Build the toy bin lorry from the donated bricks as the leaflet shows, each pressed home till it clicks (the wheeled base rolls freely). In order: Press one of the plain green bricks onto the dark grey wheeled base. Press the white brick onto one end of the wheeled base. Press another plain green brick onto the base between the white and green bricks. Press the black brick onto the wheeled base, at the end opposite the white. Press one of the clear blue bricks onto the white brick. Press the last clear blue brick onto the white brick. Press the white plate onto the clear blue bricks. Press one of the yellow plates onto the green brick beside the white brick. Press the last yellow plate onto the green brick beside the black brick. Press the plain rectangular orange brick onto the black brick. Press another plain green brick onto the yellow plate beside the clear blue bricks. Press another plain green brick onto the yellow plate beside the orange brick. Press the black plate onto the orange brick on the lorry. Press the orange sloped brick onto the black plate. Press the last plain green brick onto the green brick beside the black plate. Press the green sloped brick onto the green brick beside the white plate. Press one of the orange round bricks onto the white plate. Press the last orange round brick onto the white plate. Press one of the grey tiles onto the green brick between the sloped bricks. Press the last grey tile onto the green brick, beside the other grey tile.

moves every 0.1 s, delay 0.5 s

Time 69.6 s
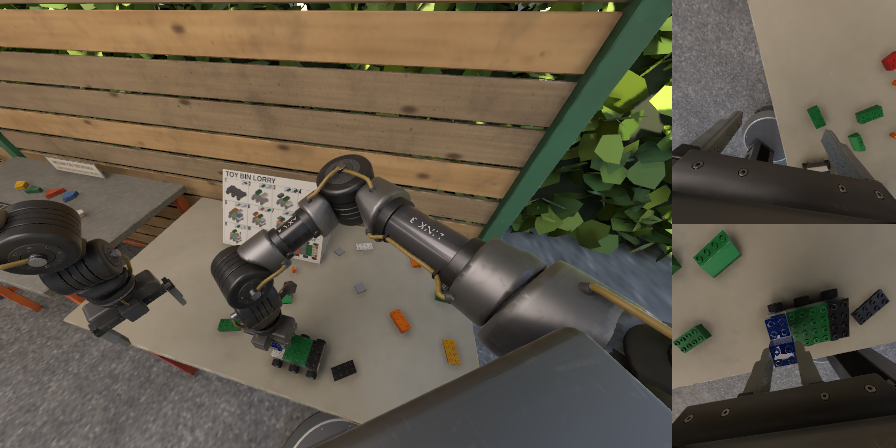C544 R461655298501600500596500473030e504561332 L394633304500600500563500578110e360531265

hold
R500505500
R500509500500499500500
R500510499
R500509499
R500509500
R500509501
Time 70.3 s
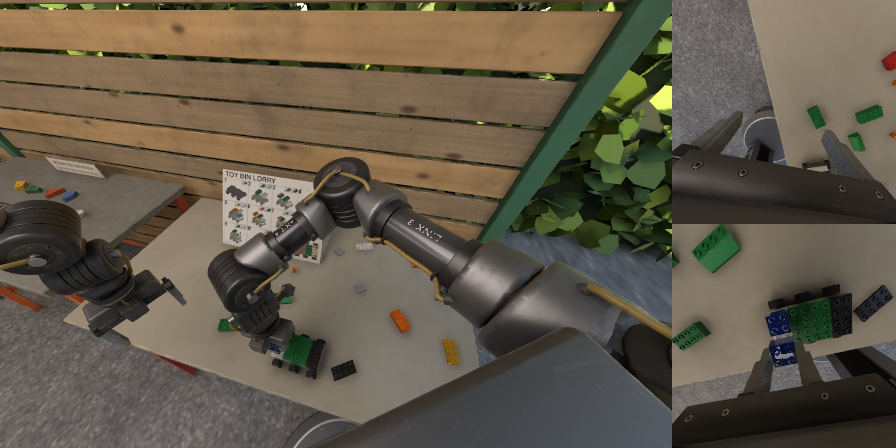C544 R461655298500600500596500472030e504561332 L394633304500600500563501578110e360531265

R501508501
R501506501
R501504501
R500502501
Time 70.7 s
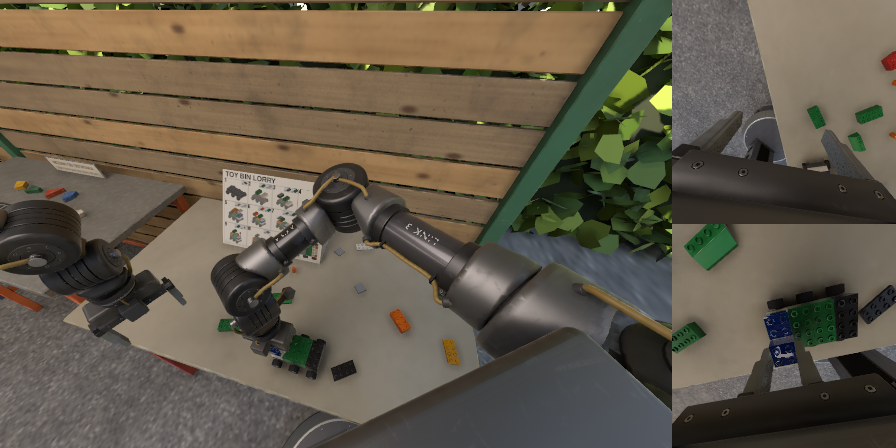C544 R461659298500600500596500473030e503564331 L394633304500600500563501578110e360531265

R500504501
R500507501
R501509500500500500500
R501509500
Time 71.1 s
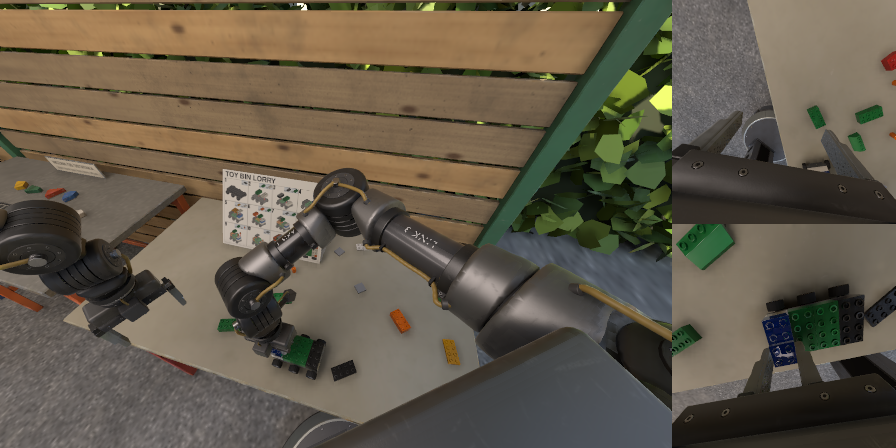C544 R461662298500600500596500473030e504566331 L394633304500600500563501578110e360531265

hold
hold
hold
R501505500
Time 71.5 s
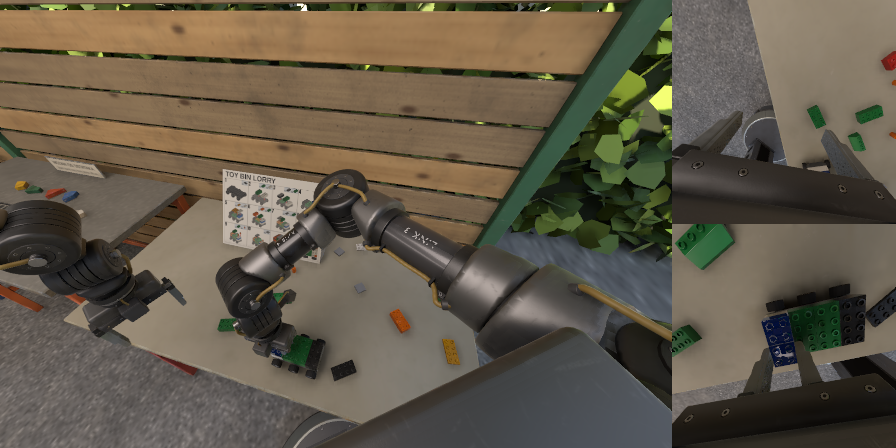C544 R460663298500600500596500473030e504567331 L393633304500600500563500578110e360531265

R501501500500500500510e499498499
Re499497499
R500500500
hold
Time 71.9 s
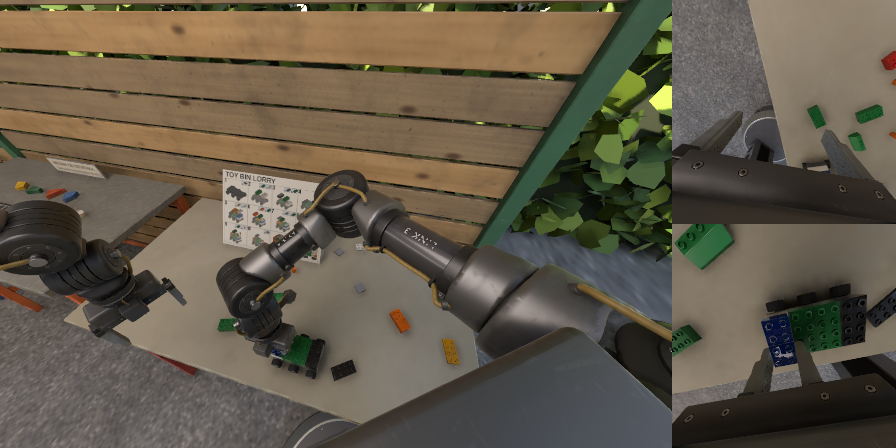C544 R460663298500600500596500473030e504567332 L393633304500600500563500578110e360531265

hold
hold
hold
R501488501
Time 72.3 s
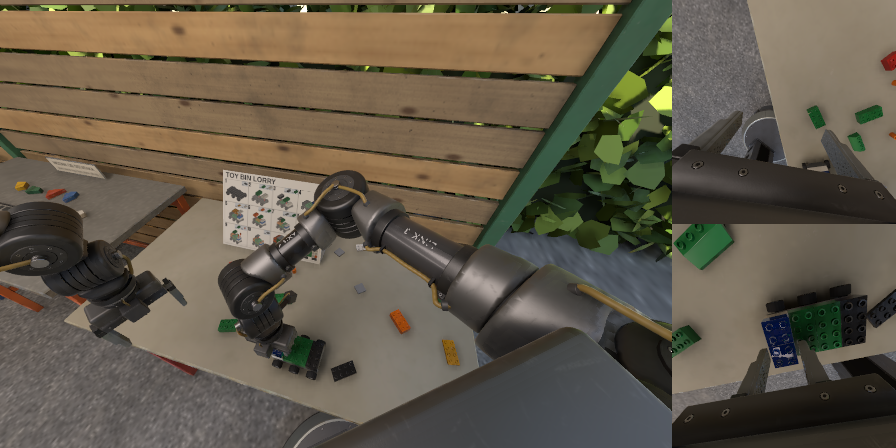C544 R461664298500600500596500473040e504568331 L394634304500600500563501578110e360532265

R504477505500500500507
R513476520500498500500
R524485536500496500513
R532494548500495500500
R535501551500495500507
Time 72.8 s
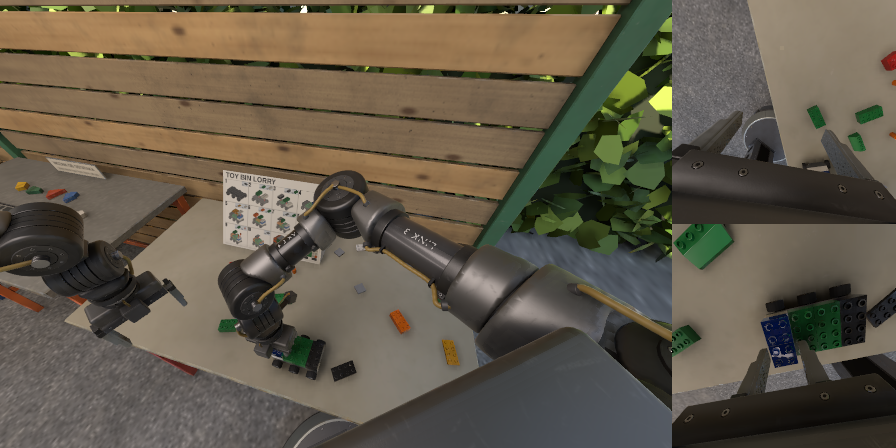C544 R461664298500600500596500473040e504567331 L394634304500600500563501578110e360532265

R535505551500495499500
R534505550500495499507e542494516
R534505549500495500500e541492514
R534506550500495500507e540496512
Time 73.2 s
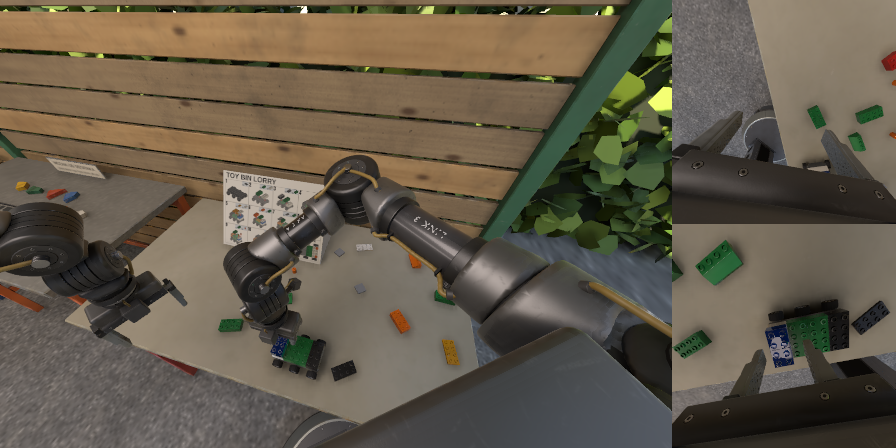C544 R465656305500600500597500476053e511561337 L394634304500600500563500578110e360532266

R535507550500495500500e538499510
R534504551500495500507e537498507
R534504551500495500500e532496505
R534506550500495500504e528497503
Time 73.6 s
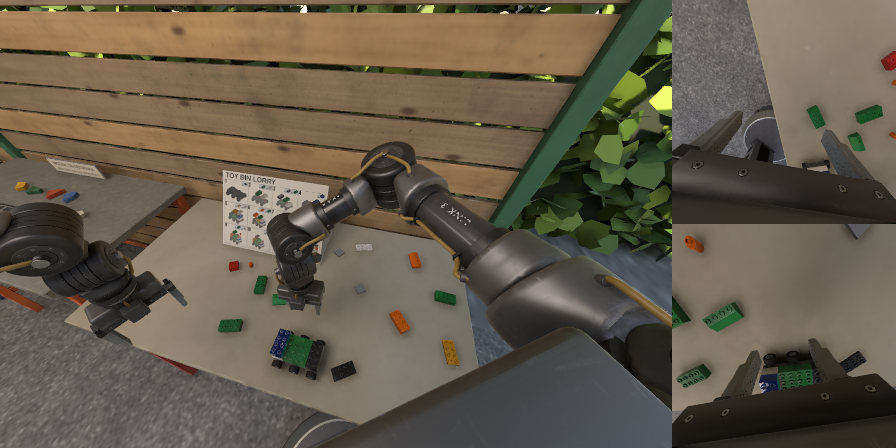C544 R479658324500600500598500482067e528559344 L393634304500600500563501578110e360532265

R534506551501495500500
R535505551501495500500
R535506550501495500500
R534506550500495500500
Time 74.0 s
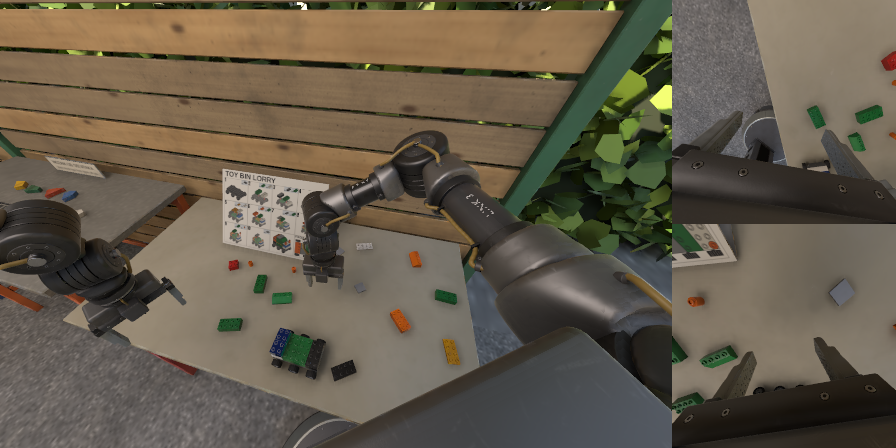C544 R494659346500600499600500490081e546556348 L394633304500600500563501578110e360531265

R534506550500494500500
R533506550500494500500e503512499
R531507548501495500500e500519498
R528510542501496500500e493522498
